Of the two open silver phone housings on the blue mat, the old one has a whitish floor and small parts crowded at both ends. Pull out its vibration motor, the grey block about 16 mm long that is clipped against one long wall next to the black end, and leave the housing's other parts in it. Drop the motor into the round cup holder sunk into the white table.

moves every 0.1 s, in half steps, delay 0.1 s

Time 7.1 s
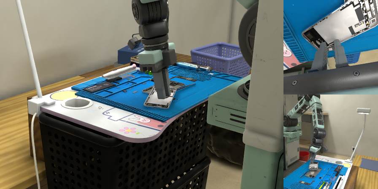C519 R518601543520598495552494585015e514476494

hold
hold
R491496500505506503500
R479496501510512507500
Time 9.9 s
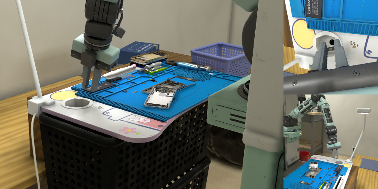C519 R467597544483596524590525464015e496477477

R469522494479540501500
R476534495480536499500
R488550497487524498500
R495562497494512499500
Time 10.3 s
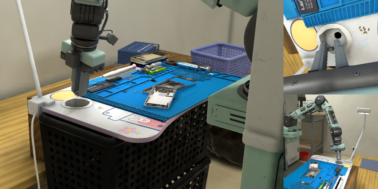C519 R461601543487598515577520439015e488486475

R501552498498504499500e485540513
R500534500500502500510
R499512497500500500505
R501504498
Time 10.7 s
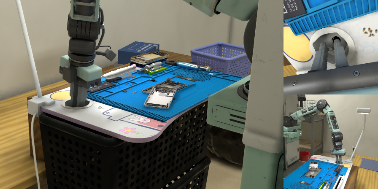C519 R460611543489599513574517434015e485494477

hold
hold
hold
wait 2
R500480500
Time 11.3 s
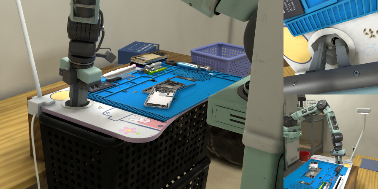C519 R460612543489599513574517435020e485495477

R500460500500500500530
R500432500
R501416498500500500540
R502404496500500500540
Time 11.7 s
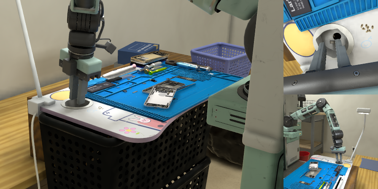C519 R460604543489599513574517435020e486491475

R504406495500500500540
R504422495500500500540
R504446495500500500540
R502472496500500500535
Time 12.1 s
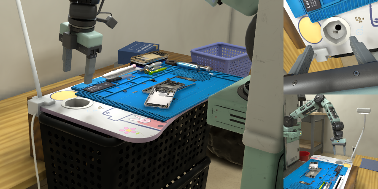C519 R460588543488599513574517435090e489481470

hold
hold
hold
hold
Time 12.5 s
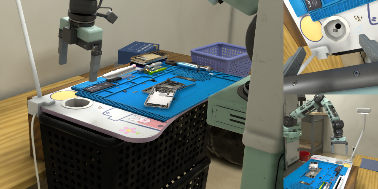C519 R460586542488599512574517435110e490479469

hold
hold
hold
hold
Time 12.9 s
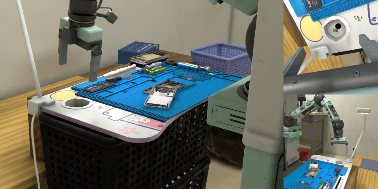C519 R460586542488599512574517435110e490479469

hold
hold
hold
hold
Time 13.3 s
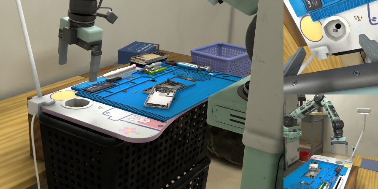C519 R460586542488599512574517435110e490479469

done
